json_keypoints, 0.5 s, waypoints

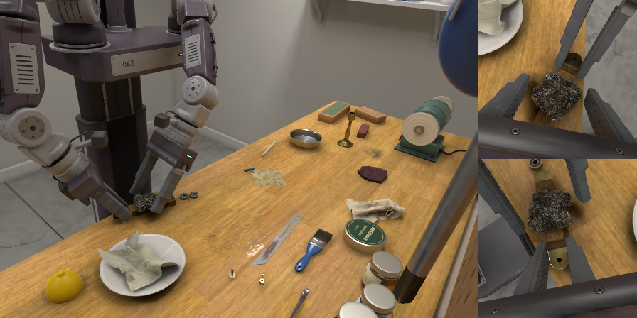R 399 -328 919, 18 50 -85, 94 -34 0, 25. L 420 -277 935, -6 -58 -81, -100 10 0, 76. Camera 949 -641 1395, -53 69 -49, 77 63 6
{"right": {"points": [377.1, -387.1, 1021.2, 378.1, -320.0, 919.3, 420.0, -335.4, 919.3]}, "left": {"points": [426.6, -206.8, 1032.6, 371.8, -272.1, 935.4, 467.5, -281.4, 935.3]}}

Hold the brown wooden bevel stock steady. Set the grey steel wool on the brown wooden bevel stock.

{"right": {"points": [377.6, -386.8, 1021.1, 367.7, -315.7, 919.2, 431.3, -339.0, 919.3]}, "left": {"points": [426.0, -203.4, 1068.9, 371.2, -268.8, 971.8, 466.9, -278.0, 971.6]}}
